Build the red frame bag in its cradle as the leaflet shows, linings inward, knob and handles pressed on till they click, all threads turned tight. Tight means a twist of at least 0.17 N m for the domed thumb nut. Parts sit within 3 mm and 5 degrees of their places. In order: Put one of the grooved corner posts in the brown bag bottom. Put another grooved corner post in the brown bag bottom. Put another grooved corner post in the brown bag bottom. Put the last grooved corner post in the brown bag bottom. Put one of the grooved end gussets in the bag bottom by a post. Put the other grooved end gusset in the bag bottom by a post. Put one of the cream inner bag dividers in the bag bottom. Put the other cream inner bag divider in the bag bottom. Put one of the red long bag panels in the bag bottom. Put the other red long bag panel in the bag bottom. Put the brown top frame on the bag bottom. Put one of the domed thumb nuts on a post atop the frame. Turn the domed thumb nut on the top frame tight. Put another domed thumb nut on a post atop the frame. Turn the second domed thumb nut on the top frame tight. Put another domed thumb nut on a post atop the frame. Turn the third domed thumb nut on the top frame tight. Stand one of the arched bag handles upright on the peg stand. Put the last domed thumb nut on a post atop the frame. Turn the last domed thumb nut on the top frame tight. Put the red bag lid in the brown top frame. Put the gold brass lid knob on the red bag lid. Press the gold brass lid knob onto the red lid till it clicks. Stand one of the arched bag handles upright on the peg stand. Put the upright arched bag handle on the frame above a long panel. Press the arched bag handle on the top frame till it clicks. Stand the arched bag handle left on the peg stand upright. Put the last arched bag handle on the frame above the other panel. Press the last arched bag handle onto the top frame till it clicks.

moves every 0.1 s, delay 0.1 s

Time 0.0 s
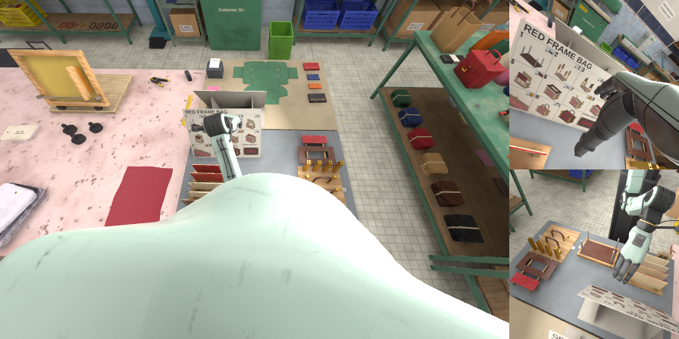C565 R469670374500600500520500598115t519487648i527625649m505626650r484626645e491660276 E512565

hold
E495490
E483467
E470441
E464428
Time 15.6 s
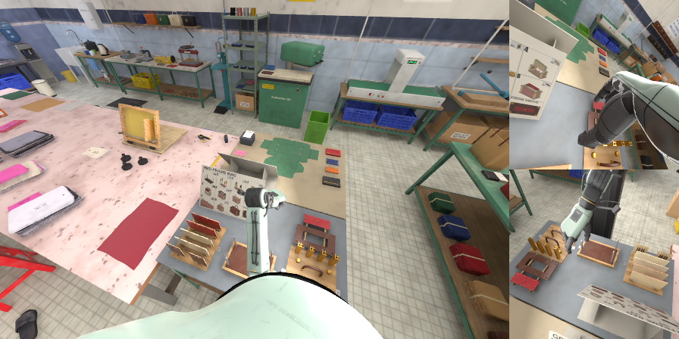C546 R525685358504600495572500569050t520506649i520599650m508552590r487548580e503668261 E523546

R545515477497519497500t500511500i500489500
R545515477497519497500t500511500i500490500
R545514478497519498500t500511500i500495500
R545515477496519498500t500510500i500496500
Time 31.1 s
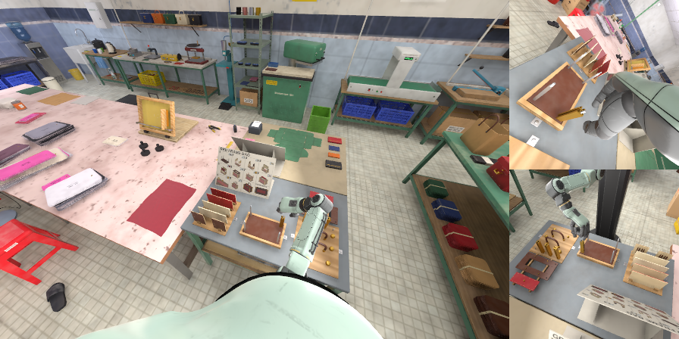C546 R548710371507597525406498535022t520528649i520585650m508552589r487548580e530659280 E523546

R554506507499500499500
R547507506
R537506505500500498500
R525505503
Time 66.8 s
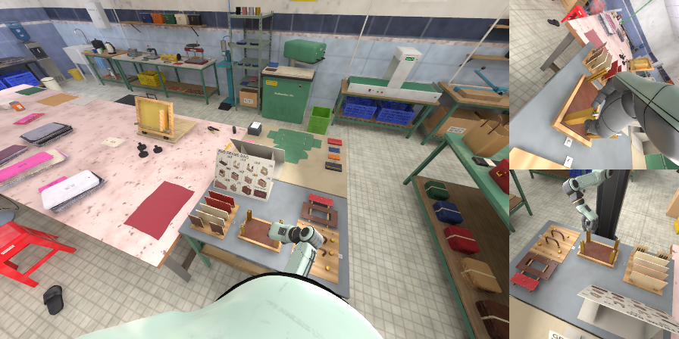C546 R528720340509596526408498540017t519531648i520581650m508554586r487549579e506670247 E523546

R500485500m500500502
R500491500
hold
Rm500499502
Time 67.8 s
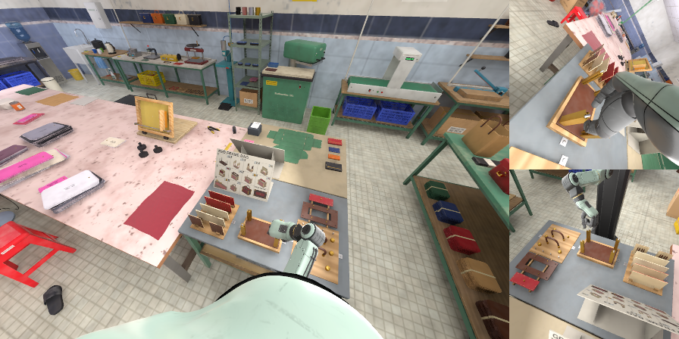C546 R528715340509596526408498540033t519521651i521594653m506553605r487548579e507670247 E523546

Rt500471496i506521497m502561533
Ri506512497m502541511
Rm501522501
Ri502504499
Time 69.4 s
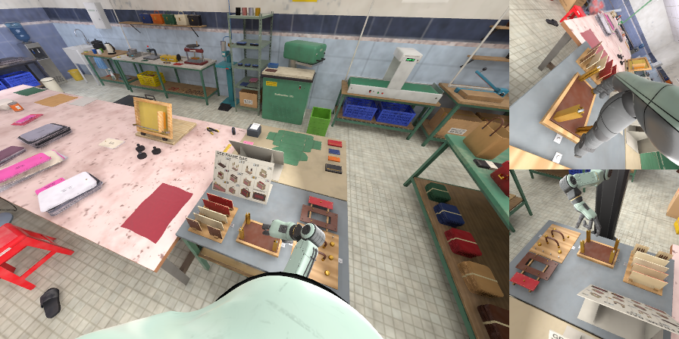C546 R528715340509596526408498540115t519486647i531625649m508626650r487548579e506670246 E523546

hold
hold
R489500502501494500500t500501501i500496501m500499500
R478499505502487500500t500505501i500492501m500496500
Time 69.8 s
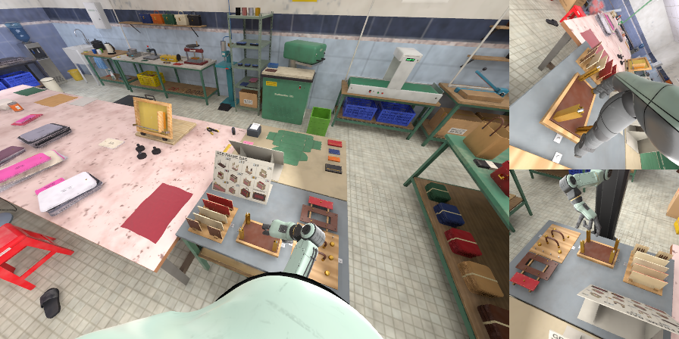C546 R528715341508596526408497539115t519486647i531625649m508626650r487548579e507670248 E523546

R471498505502483500500t500508502i500489501m500492500
R467498505503482500500t500510501i500489500m500490500
R466498505503481501500t500511500i500490500m500489500
R466498505503480501500t500510500i500490500m500489500
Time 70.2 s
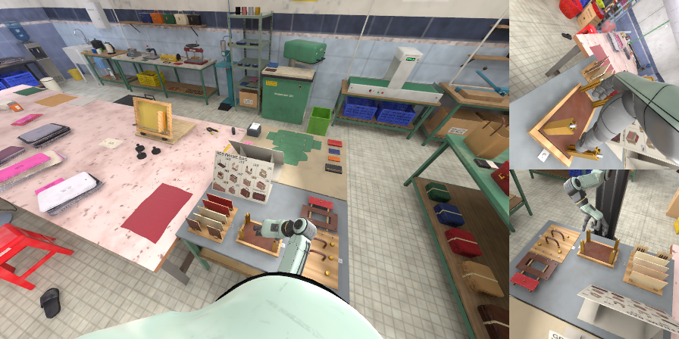C546 R514714343501595531401497513099t519496649i531612650m508617650r487548579e507670250 E523546

R467498506503480502500t500510500i500490500m500489500
R467498507503481502500t500510500i500489500m500489500
R467497507503481502500t500511500i500489500m500489500
R466498505502481502500t500510500i500489500m500489500
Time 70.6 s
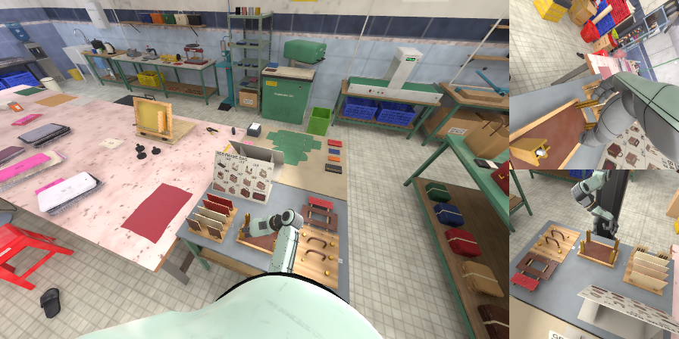C546 R499713346490593535402496483073t519509649i531599650m508603650r487548579e507669256 E523546

R466498506502480502500t500510500i500489500m500489500
R466498506502480503500t500509500i500489500m500489500
R467498507502481503500t500509500i500489500m500489500
R467498507502481503500t500510500i500494500m500489500
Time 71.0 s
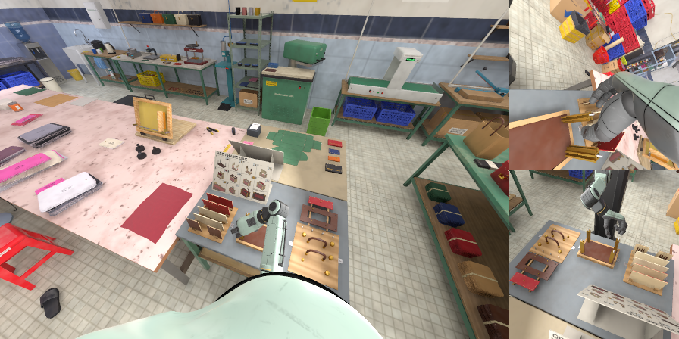C546 R483712348477592533411494454048t519520649i531585650m508589650r487548579e507668265 E523546

R466498507502481503500t500510500i500494500m500494500
R466497507502480503500t500510500m500494500
R467497507502480503500t500501499i500497499m500498499
R467498507501481503500t501506499i499495499m500494499r500500498
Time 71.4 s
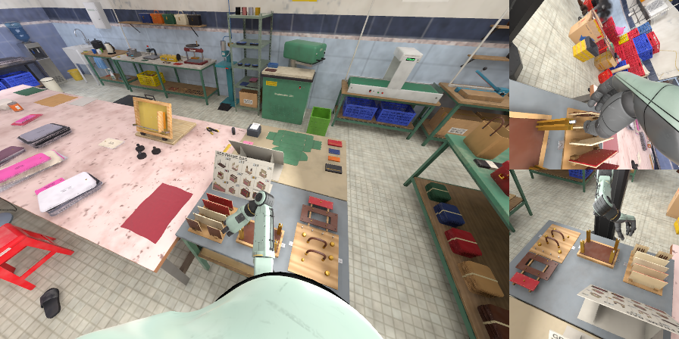C546 R467711352465590527429493430028t519532649i531578650m508580650r487548579e504664277 E523546

R466498507501481503500t500502500i500499500m501499500r500500501
R466498508501481503500t500504500i500499500m500499500r499500500
R466502508500481503500t500509498i500497499m500497499r500500498
R467506507500482503500t500501500i500502500m500501500r500500501
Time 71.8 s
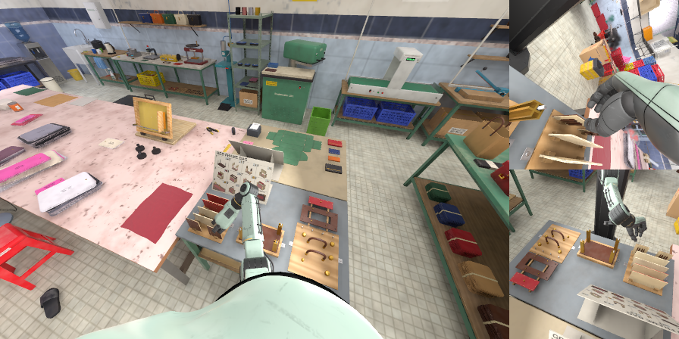C546 R452711354455588516453492412023t520535649i531576650m508577650r486548579e497657292 E523546

R476514505500487503500t500499500r500500501
R486520503500492502500m500502501r500500502
R495519501
R500513500501499500500
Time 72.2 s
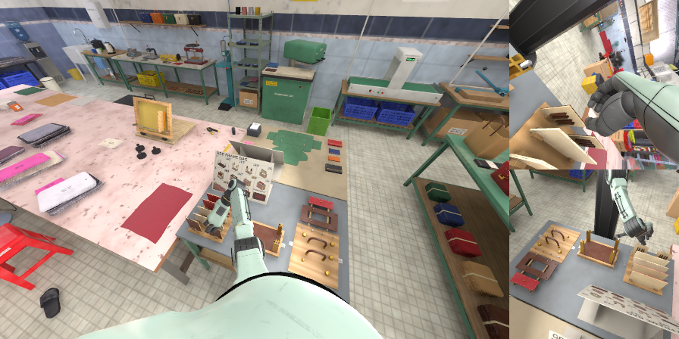C546 R442718356449586507470490405023t519535648i531578650m508578650r486548580e492651301 E523546

R501506499
R500502500
hold
hold
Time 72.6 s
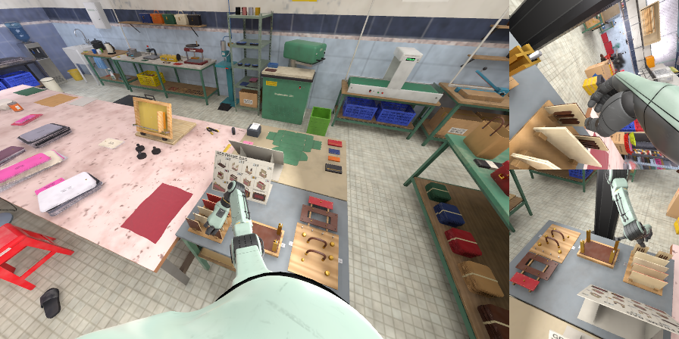C546 R442720356449586507471491405024t519535648i531578650m508578650r487548580e492651301 E523546

hold
hold
hold
R502504502500501500500t500503500i500498500m500496500
R503510504t500504500i500496500m500495500
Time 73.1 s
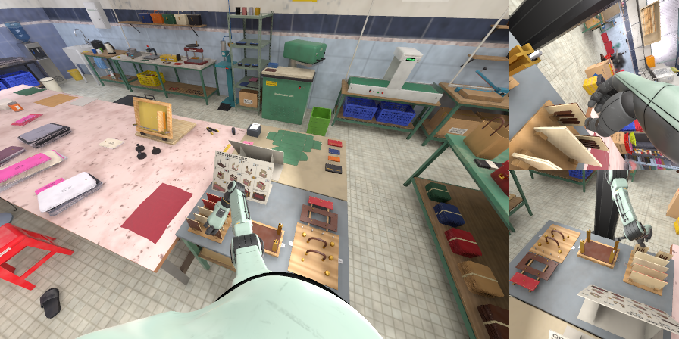C546 R442721356449586507470491405023t519535648i531578650m508578650r487548580e492651301 E523546

R502515503m500495500
R501516502t500503500i500496500m500495500
R501510500t500503500i500496500m500495500
R500503499i500496500m500495499
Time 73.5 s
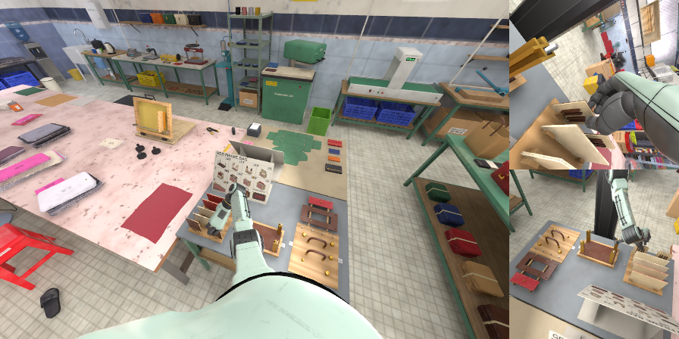C546 R443727357449586507470491405014t520539648i531573650m508571650r487548580e492648305 E523546

Rt500503500i500496500m500495499
R500500500t500503500i500496500m500495500
Rt500503500i500496500
Rt500503500i500495500m500496500
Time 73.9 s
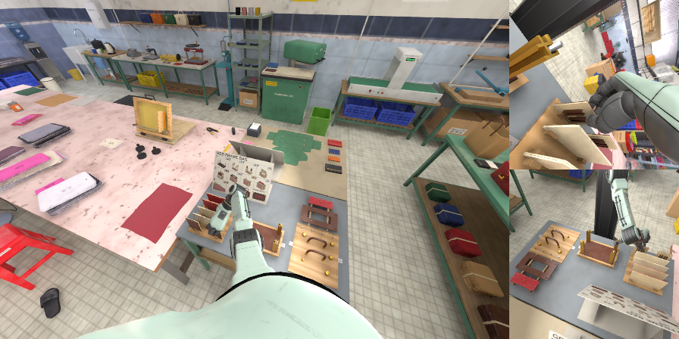C546 R443727357450586508470491405005t520543648i531568650m508565650r487548580e492648305 E523546

R500498500t500499500i500495500m500501500
R500492500i500495500
R500484500t500505498i499499499m500497498r500500499
R500479500t501512496i499496497m500493497r500500496
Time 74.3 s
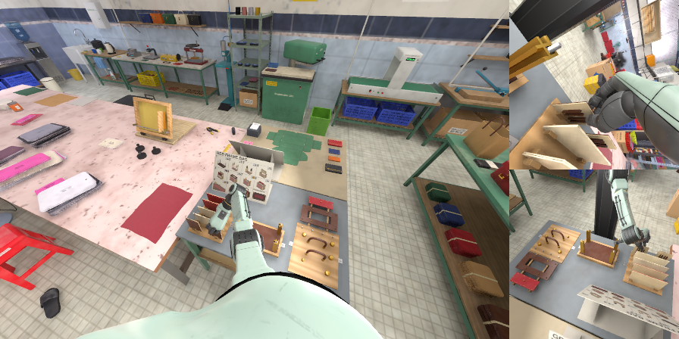C546 R443725357450586508470491405004t520542648i531565651m508566650r487548580e492649303 E523546

R502476500500501500500t501516495i498494496m499492496
R505473501500506500500t501511497i499496498m499494498r500500496
R509470500500511501500r500500497
R513469500500513501500t499495503i501502502m501501502r500500504
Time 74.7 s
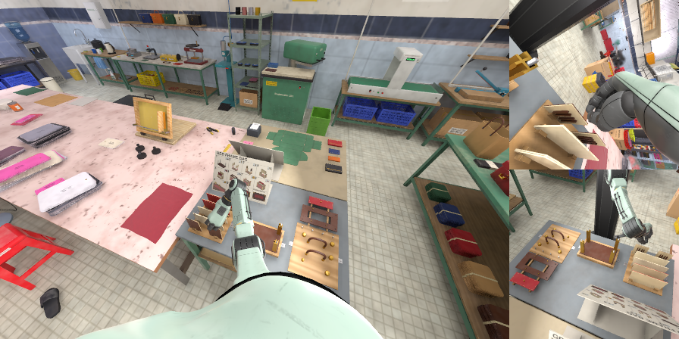C546 R445713358450586512464492407000t520551646i530563648m507560648r487548575e495654296 E523546

R516468500500517501500t499498502i501499501
R518468500500520502500t499500502
R519469500500521502500t500501500i500499500m500499500
R522468501500524502500t501507498i499497499m499497498r500500498
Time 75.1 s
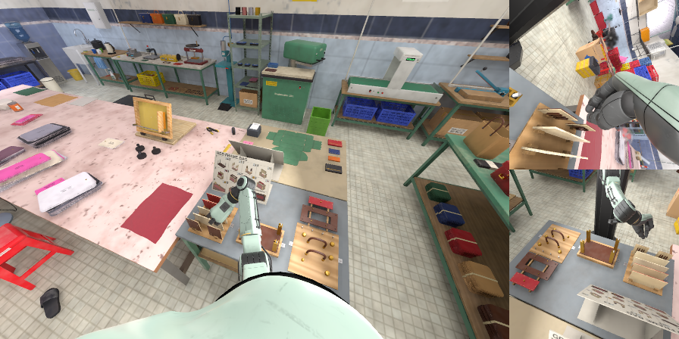C546 R452699358454585525440492420000t520548649i531562650m508562650r487548580e500661285 E523546

R524468501501527501500t500505498m499498498r500500496
R525472501501529501500t500503499i499498499m500499499
R525477501501531502500r500500496
R526482501502531501500r500501497
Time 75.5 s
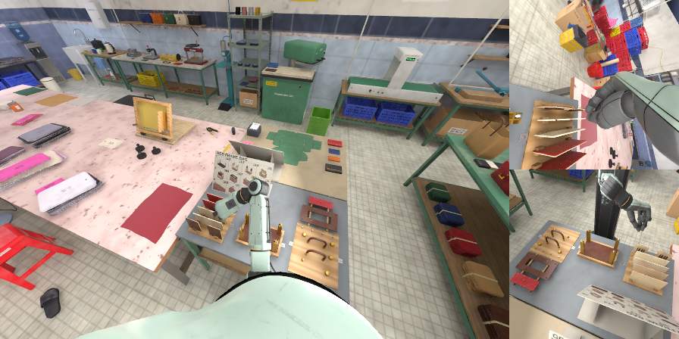C546 R463686359468584543413491451000t520550648i530562649m508561649r487548576e504666271 E523546

R526488502502530500500i500498500
R525494503502531501500
R525499503502531501500
R525505503502530500500
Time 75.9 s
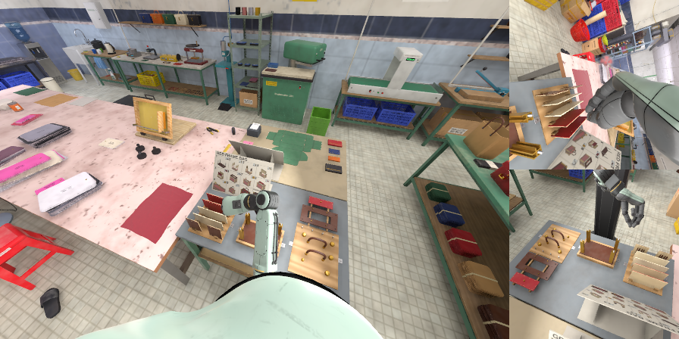C546 R475681361490583555401491495000t520550648i531562650m508562649r487549573e505669255 E523546

R522511503502527499500
R515518502502518499500
R507523501502509499500
R503521501
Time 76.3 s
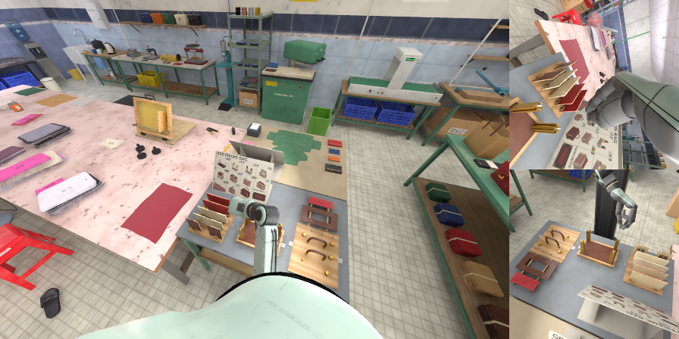C546 R484686362508582557404491527000t520550648i531562650m508562649r487549573e504670244 E523546

R501515500
R500508500
hold
hold
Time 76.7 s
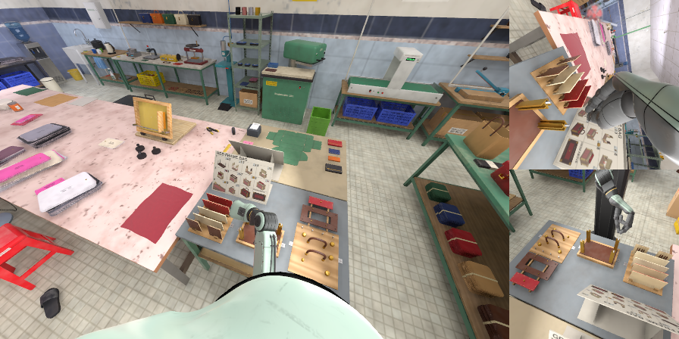C546 R484692362510582557405491529000t520550648i531562650m508562649r487549573e503670242 E523546

hold
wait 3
R495502499500494500500t500501500i500500499m500500499
R489505499499487500500t500495500i501507500m500506500r500499503
R484508498498480500500t500488500i502513500m500514500r500499505
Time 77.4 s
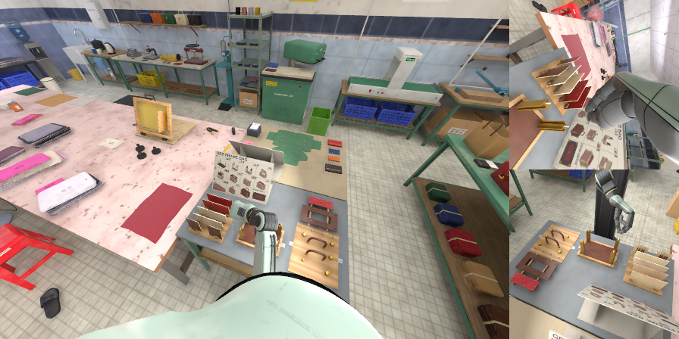C546 R482693361506582558403491523000t520549648i531562650m508562649r487549573e504670245 E523546

R479510498498474501500t500486500i500514500m500514500r500499506
R476512498498470501500i499510500m500511500
R475512498498469500500
R475512499498469500500
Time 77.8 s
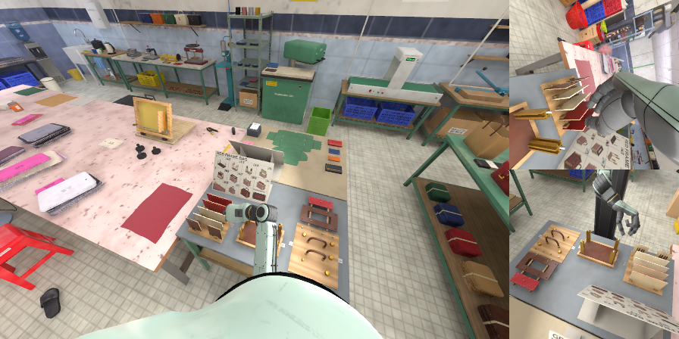C546 R472697360483583554402491483022t520536648i531577650m508577649r487548579e504669258 E523546

R474512499497469500500
R474512499497469499500
R474511499498469499500
R474511499498469499500
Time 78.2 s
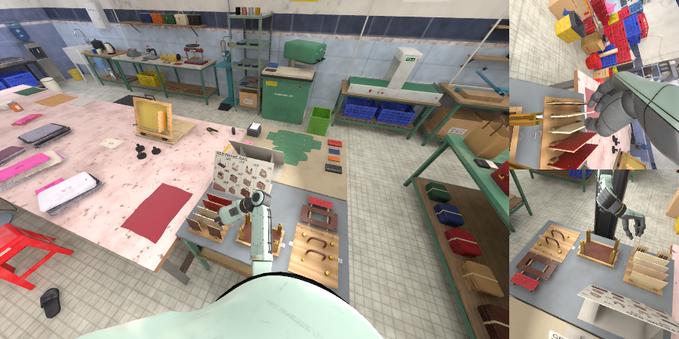C546 R460703359462584538420491440024t520535648i531578650m508578649r487548580e503664276 E523546

R474512499498469498500
R475514499499472498500
R477515500499475499500
R482519500499480499500
